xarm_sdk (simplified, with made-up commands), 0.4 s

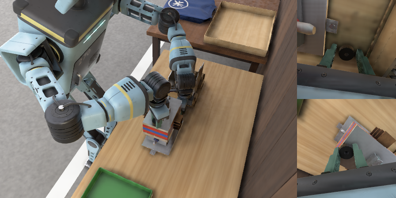R 504 -190 188, 0 -1 -100, -74 67 0, 30. L 552 32 13, 1 0 -100, 1 100 0, 46. Base. Camera 714 -720 1005, -27 59 -77, 92 39 -2
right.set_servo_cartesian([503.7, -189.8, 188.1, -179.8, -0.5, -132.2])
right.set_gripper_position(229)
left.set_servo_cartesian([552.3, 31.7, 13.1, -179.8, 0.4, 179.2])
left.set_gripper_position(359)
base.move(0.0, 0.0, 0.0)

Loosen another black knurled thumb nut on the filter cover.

right.set_servo_cartesian([503.8, -190.0, 187.9, -179.8, -0.5, -181.4])
right.set_gripper_position(314)
left.set_servo_cartesian([552.4, 31.7, 13.3, -179.8, 0.4, 179.2])
